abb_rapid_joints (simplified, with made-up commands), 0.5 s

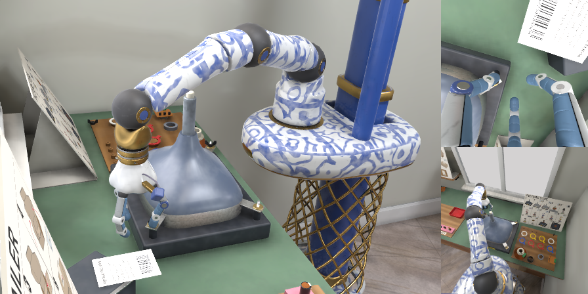R joints -35 65 -18 45 18 72 36, 614 310 85, -1 1 -100, 97 -24 -1, 51, tips 0 -38 147, 28 16 147, -27 15 146. Torso joints 495. Base. Camera 822 1150 711, -37 -81 -46, -92 38 8
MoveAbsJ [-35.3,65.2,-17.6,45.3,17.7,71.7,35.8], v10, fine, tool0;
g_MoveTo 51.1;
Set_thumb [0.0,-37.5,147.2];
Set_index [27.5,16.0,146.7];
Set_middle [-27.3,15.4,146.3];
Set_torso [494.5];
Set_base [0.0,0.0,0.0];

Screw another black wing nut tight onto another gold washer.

MoveAbsJ [-34.3,64.3,-18.6,47.4,18.2,70.7,39.2], v30, fine, tool0;
g_MoveTo 37.1;
Set_thumb [0.0,-15.2,141.2];
Set_index [27.6,16.2,146.7];
Set_middle [-27.4,15.3,146.2];
Set_base [0.1,0.0,0.0];
